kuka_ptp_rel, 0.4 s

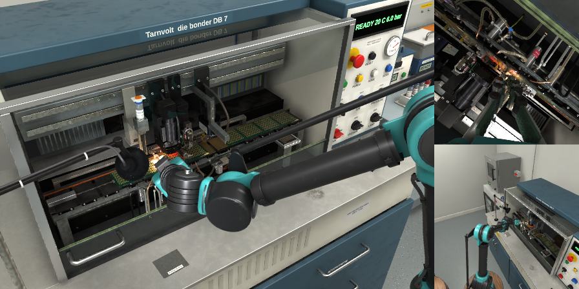R joints -43 17 124 -64 57 46, 850 288 153, 91 -19 -37, 0 89 -45, 5. Camera 54 613 802, 69 -44 -57, -54 -84 -1

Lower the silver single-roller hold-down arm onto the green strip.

PTP_REL {A1 -0.35, A2 0.57, A3 0.17, A4 -1.03, A5 1.08, A6 -1.44}
GRIP(20.3)
